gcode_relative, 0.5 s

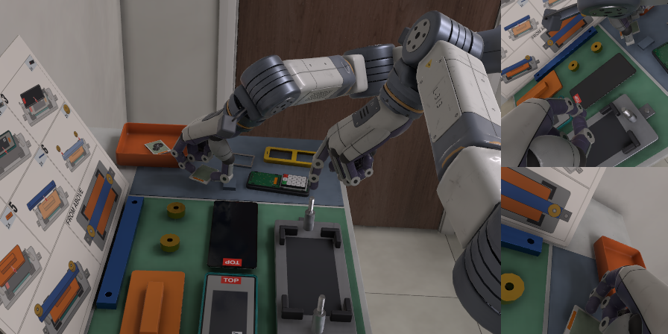R 670 -114 874, 0 0 -100, 90 -44 0, 17, tips 17 24 107, 18 68 107, 6 44 65, -10 41 58, -21 40 53. L 442 58 995, -19 0 -98, -98 0 19, 0, tips 33 -78 95, 29 -110 121, 5 -40 64, -10 -38 59, -22 -38 54. Camera 606 786 1497, -1 -83 -55, -100 -2 5

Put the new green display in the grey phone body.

T1 G91 G1 X-47.5 Y-8.7 Z-0.1 A0.2 B0.2 C48.3 S2.5
T1 M100 (middle) 0.0 1.0 -2.1
T1 M100 (ring) -0.9 0.8 -0.6
T1 M100 (little) -0.3 1.0 -2.2
